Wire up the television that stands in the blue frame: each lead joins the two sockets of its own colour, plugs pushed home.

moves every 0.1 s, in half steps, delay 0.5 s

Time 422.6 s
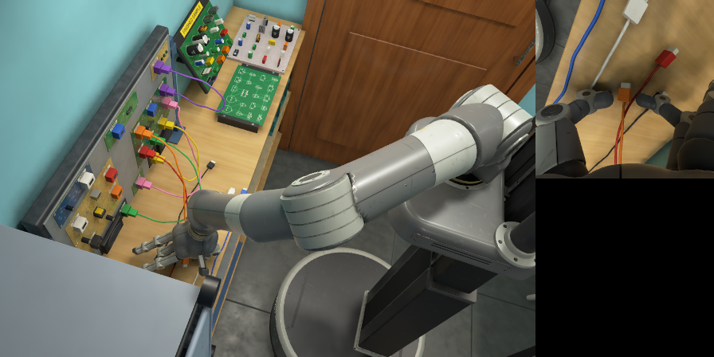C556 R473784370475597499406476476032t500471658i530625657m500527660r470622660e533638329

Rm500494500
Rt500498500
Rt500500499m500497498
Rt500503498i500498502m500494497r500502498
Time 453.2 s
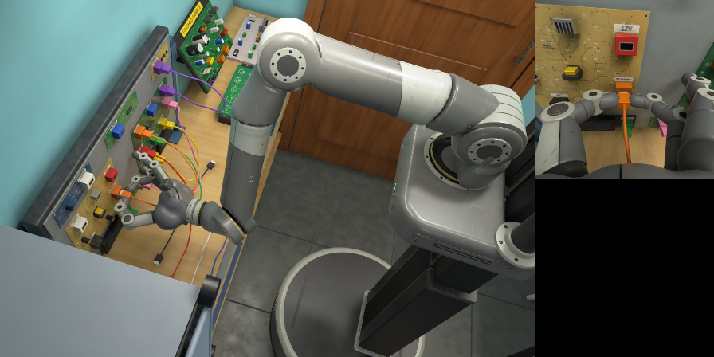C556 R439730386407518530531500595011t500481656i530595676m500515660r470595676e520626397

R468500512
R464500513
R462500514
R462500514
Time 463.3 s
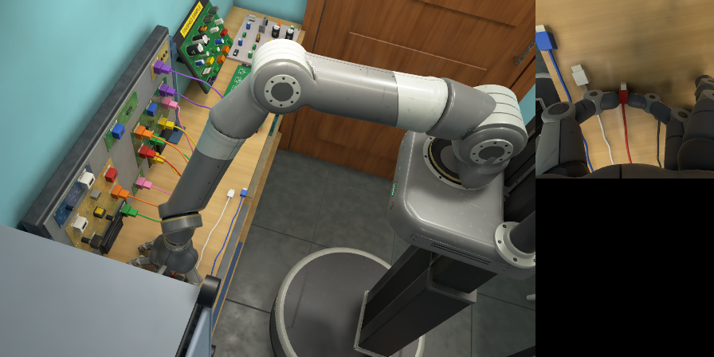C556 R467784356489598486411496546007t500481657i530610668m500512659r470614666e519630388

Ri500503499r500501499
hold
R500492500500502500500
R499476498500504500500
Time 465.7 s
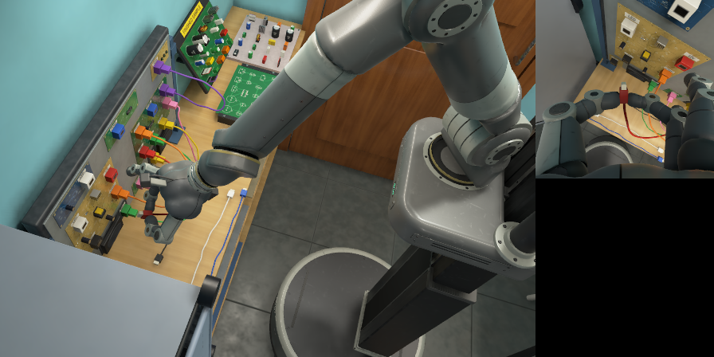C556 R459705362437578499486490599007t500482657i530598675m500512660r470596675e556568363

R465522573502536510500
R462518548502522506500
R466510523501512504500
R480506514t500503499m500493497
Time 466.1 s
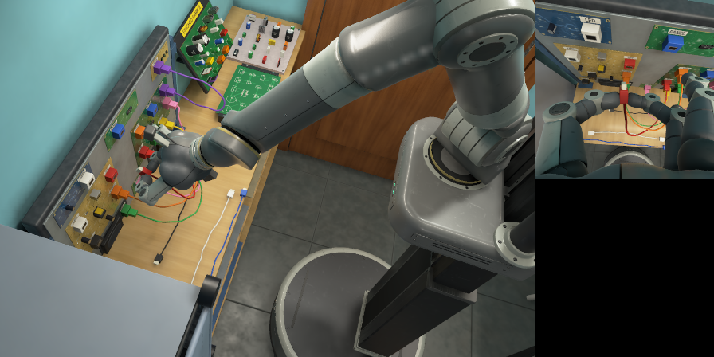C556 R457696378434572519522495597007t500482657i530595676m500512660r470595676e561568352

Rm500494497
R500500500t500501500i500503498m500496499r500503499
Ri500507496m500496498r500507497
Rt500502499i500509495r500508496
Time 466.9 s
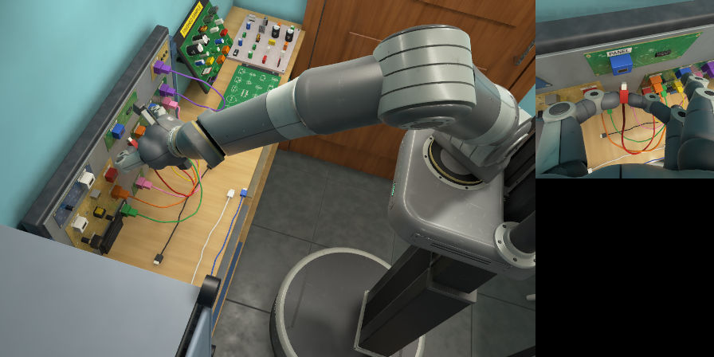C556 R447701399437567540554500584007t500482657i530595676m500513660r470595676e551583341

Ri500502499r500501499
Rr500502498
hold
R500502500r500501499
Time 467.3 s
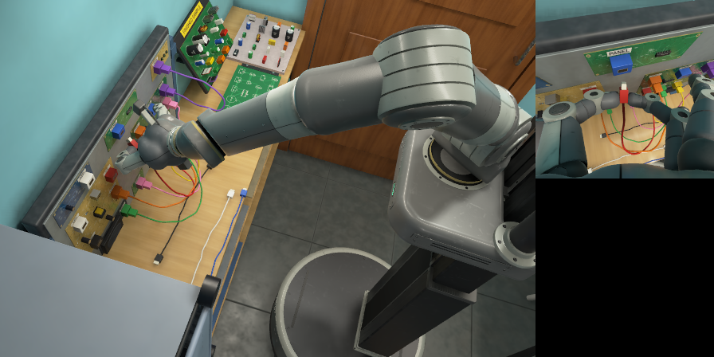C556 R447701399437567540554500584008t500481658i530604671m500513660r470604672e551583341

R502506499
R498506501
R489506504
R479504506
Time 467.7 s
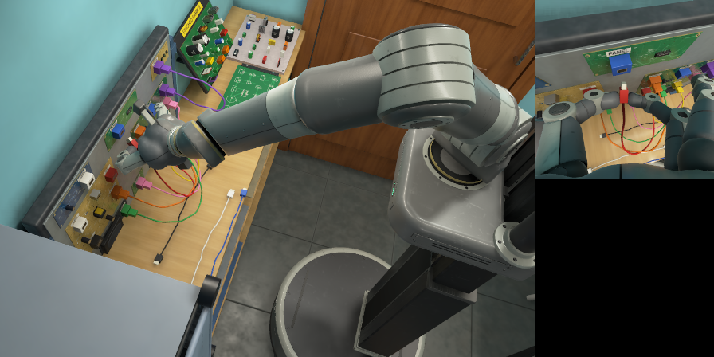C556 R447701399437567540554500584008t500481658i530607670m500513660r470607670e551583341

R475500507
R481494505
R491490503
R500490500
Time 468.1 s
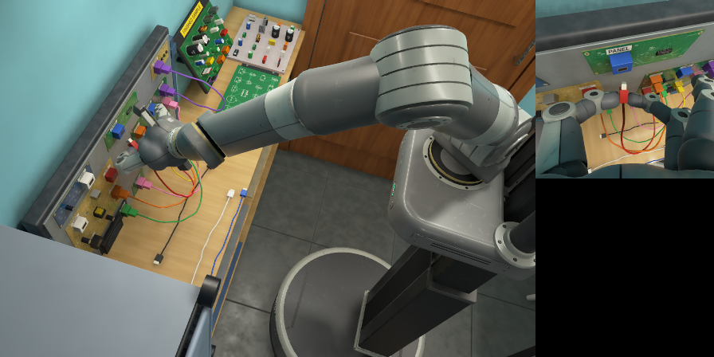C556 R447702399437567540554500584008t500481658i530607670m500513660r470608669e550583341

R508490497500498500500
R509490497500496500500
R506488500500496500500
R503488501500496500500
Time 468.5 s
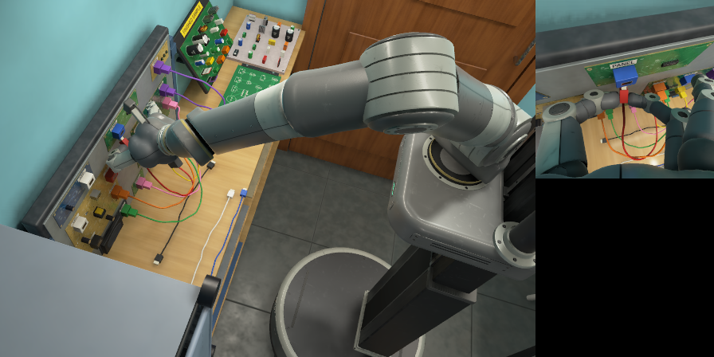C556 R442701401437567540554500584008t500481658i530607670m500513660r470608669e548586341

R500490500500496500500
R501490502500496500500
R501488502500496500500
R499490503505496507500e501494508
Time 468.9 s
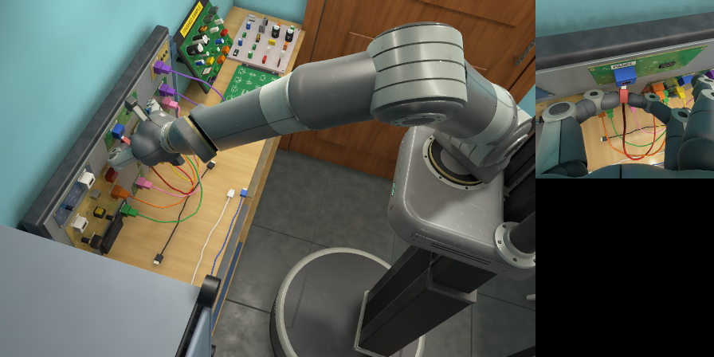C556 R443699400437567539552500585008t500481658i530607670m500513660r470608669e549583343

R501496502511496519500r500499501e494504502
R500500500515496529500t500503499i500498501m500495497r500497502
R501500502516496532500i500495503m500494497r500495503
R501500502516496532500t500504498i500494504m500493496r500493504
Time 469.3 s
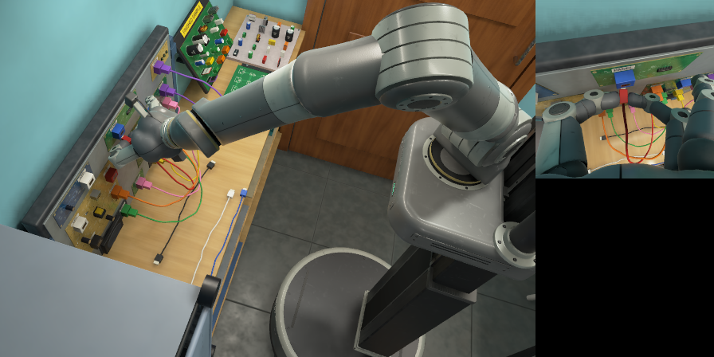C556 R443697400436567537550500587008t500481658i530607670m500513660r470608669e550580346

R500500500516496532500i500493504m500492496r500493504
R500498500516496532500t500505498r500494503
R500498500516496532500r500495502
R502500499511498526500i500497501r500496502
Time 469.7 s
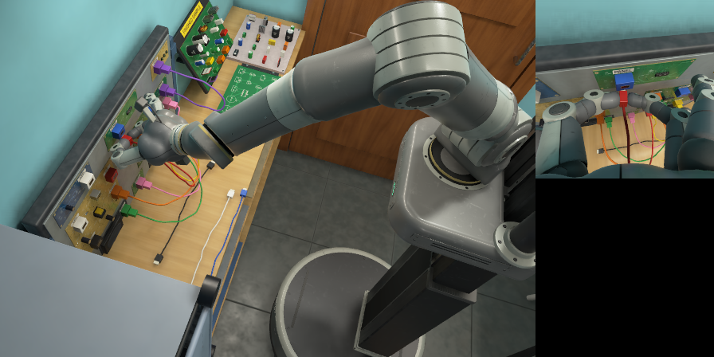C556 R443696401425553540547500588008t500481658i530606670m500512660r470606670e549580347

R508504499507498512500i500497501r500497501
R512504498
Ri500498501
hold
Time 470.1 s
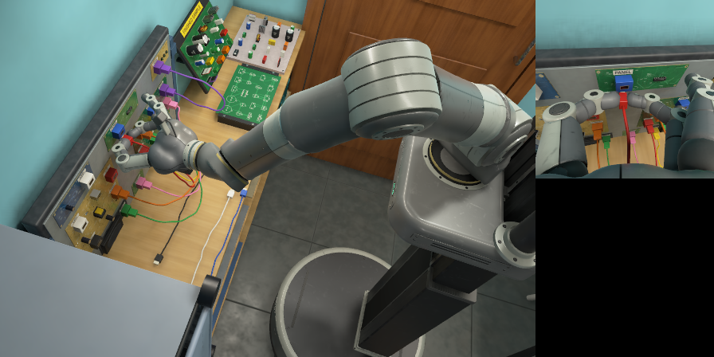C556 R443695401414528542544500590007t500482658i530599675m500512660r470599675e544589342

hold
R516500496502500499500t500507496i500502499m500489494r500503499
R533502490506500500500t500513492i500506497m500480487r500506497e513504476
R543506482516502498500t500520487i500505498m500470478r500505498e516522456
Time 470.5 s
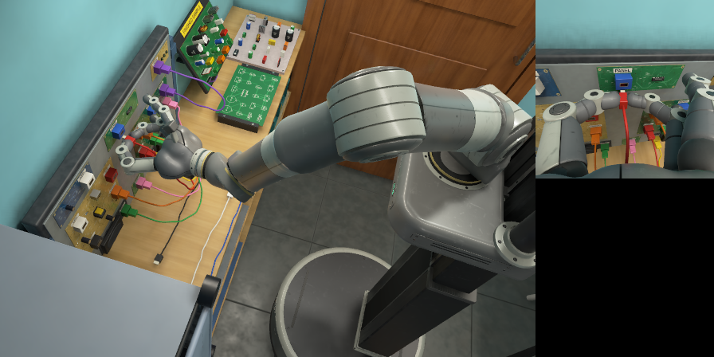C556 R444696401411519542543500590007t500482658i530596676m500512660r470595676e541596338

R543514478531504497500t500519488i500500499r500501500
R537524474546504498500t500519488i500497501r500497501
R532532471557504498500t500520487i500496502m500469477r500496502
R524536468563502498500r500496501
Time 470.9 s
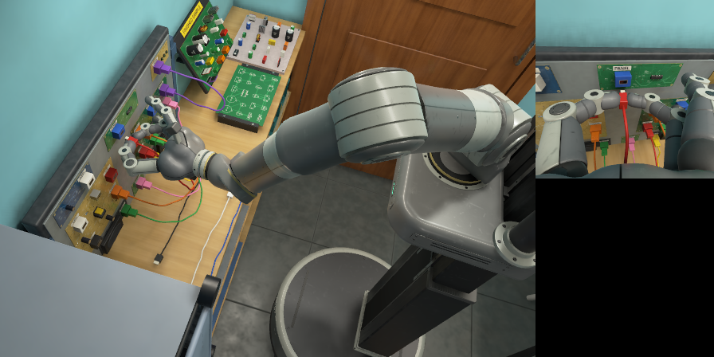C556 R445696400411519542543499590007t500482658i530595676m500512660r470595676e542596338

R519538465564500496500i500498501r500498501
R512536468565500491500
R506534470563498486500
R500528472558498479500
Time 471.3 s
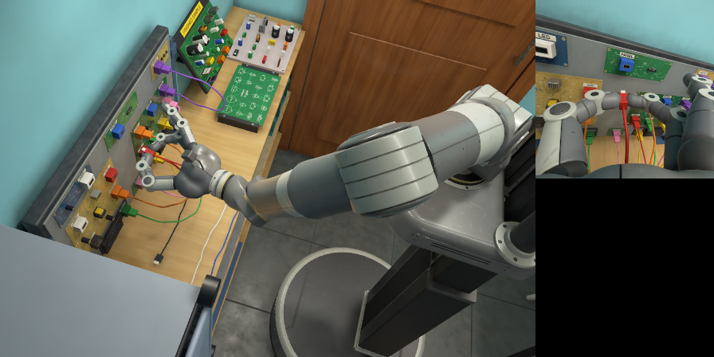C556 R455700395412508548544473586005t500483657i530597675m500511659r470597675e545605325

R495522474556500473500e499518498
R488516479551502471500e497498503
R482510485546504468500e496486506
R478506491542506470500e490478512
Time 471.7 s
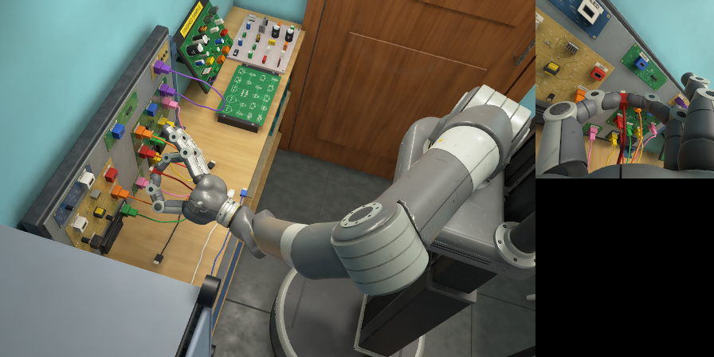C556 R459706388412491547542438566005t500483657i530595676m500511659r470595676e549629311

R471502498537506474500
R459502504527506481500
R450500510519504489500
R454500513511502494500
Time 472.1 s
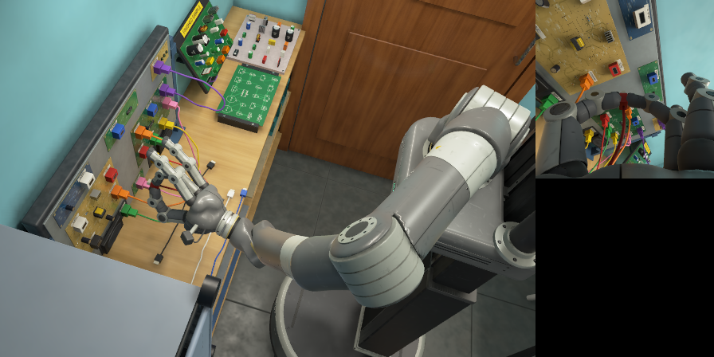C556 R458711382410489543526409532005t500483657i530595676m500511659r470595676e550636309

R461498510
R479498506
R494500502t500519488i500499500m500471480r500499500
Rt500516490i500496502m500475484r500496502
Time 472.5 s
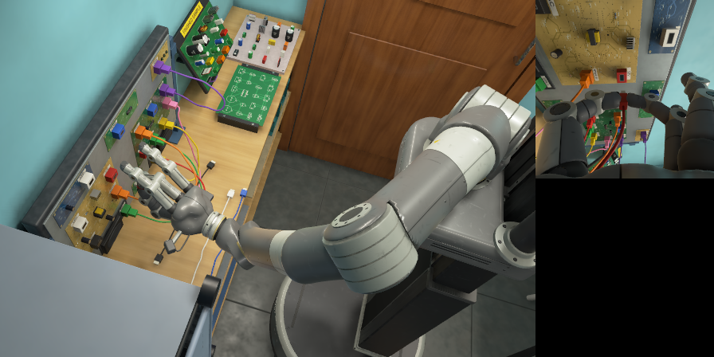C556 R449712382411494545508400501005t500483657i530595676m500511659r470595676e547632313

Rt500513492i500492503m500480488r500492503
Rt500509494i500494502m500485492r500494502
Rt500509495i500499500r500499500
R500498500i500504499r500504499
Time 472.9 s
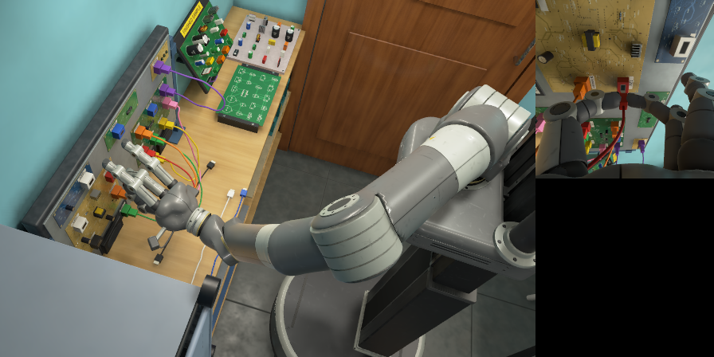C556 R442712383411494545506400498005t500483657i530595676m500511659r470595676e544634316

R496498501499500498500
R491498503499502498500i500504499r500504499
R489498504499504498500
R488500502
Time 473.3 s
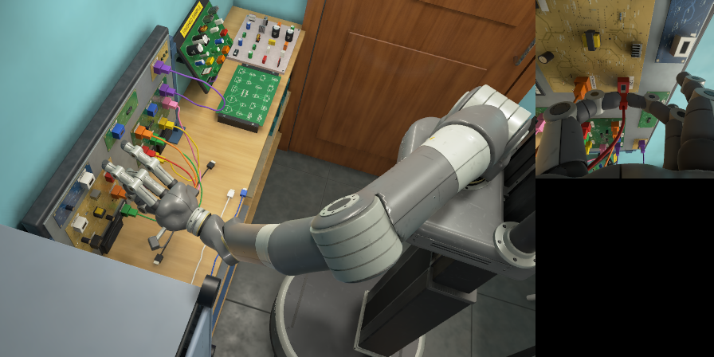C556 R442712384411494545506400499006t500483657i530588679m500511660r470588679e543634316

R492500501
R494500502
hold
hold
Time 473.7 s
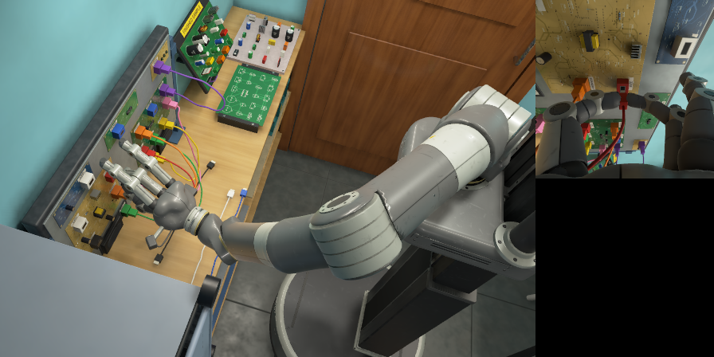C556 R441712384411495546505400499006t500482657i530593677m500511660r470593677e543633317

hold
hold
R499500503
R495500504
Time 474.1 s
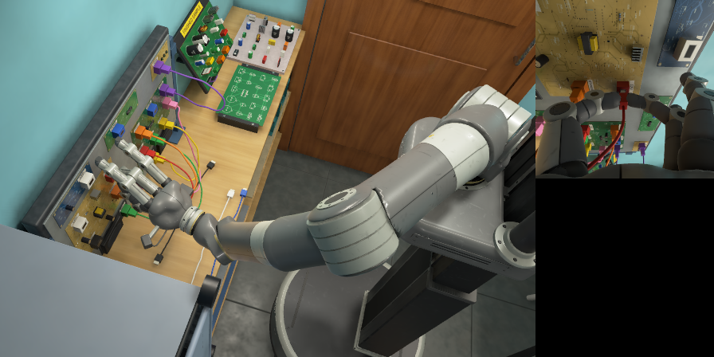C556 R439712384412495546505400499006t500482657i530594677m500511660r470594677e542633318

R491500503
R489500504t500511494i500501499m500484491r500501499
R487500505t500513492m500481489
R484500508t500515491m500478487
R481500507t500516490m500475484
R480500509t500518489m500472482
R478500510500500500500t500519488m500469480
